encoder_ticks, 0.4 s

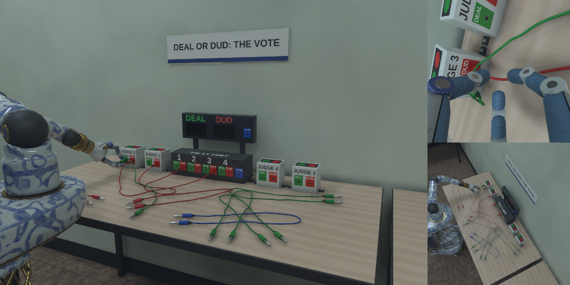R joints -75 77 -57 96 8 7 -104, 643 207 65, 76 -30 -57, -53 22 -82, 26, tips 0 -21 147, 18 10 147, -18 10 147. Torso joints 505. Base. Camera -569 -875 489, 88 43 -21, 44 -90 -2
1195,2930,1394,3138,2135,2125,866,26,0,-21,147,18,10,147,-18,10,147,505,0,0,2048

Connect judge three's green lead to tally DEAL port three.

1357,2842,1482,3010,2171,2325,782,26,0,-21,147,18,11,147,-18,10,147,505,0,0,2048
